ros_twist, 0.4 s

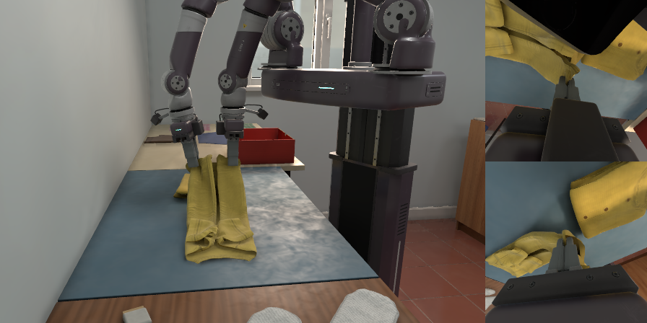R 321 -248 132, -19 6 -98, -74 -66 10, 5. L 224 -196 131, 0 1 -100, -48 -88 -1, 5. Base. Camera 832 660 403, -58 -77 -25, -80 60 1

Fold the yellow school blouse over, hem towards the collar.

right_twist: {linear: {x: -0.004, y: -0.006, z: 0.029}, angular: {x: -0.01, y: 0.03, z: 0.02}}
right_gripper: {position: 0.004}
left_twist: {linear: {x: -0.006, y: -0.008, z: 0.027}, angular: {x: 0.00, y: 0.00, z: 0.00}}
left_gripper: {position: 0.000}
cmd_vel: {linear: {x: 0.000, y: 0.000}, angular: {z: 0.000}}
